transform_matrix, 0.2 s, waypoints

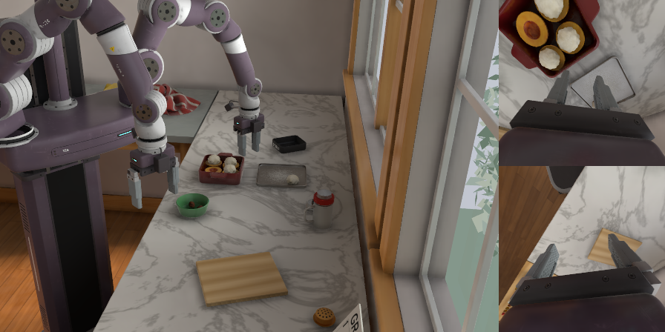R 349 22 220, 0 0 -100, 0 100 0, 94. L 122 552 102, 0 1 -100, 9 100 1, 47. Base. Camera 1317 -605 854, -64 63 -44, 69 72 1
right matrix: -1.000 0.000 -0.001 0.349 0.000 1.000 -0.002 0.022 0.001 -0.002 -1.000 0.220; gripper: 0.094
left matrix: -0.996 0.091 -0.003 0.122 0.091 0.996 0.009 0.552 0.004 0.009 -1.000 0.102; gripper: 0.047
base: 0.000 0.000 0.000

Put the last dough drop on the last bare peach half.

left matrix: -0.996 0.092 0.003 0.168 0.092 0.996 0.010 0.576 -0.002 0.010 -1.000 0.103
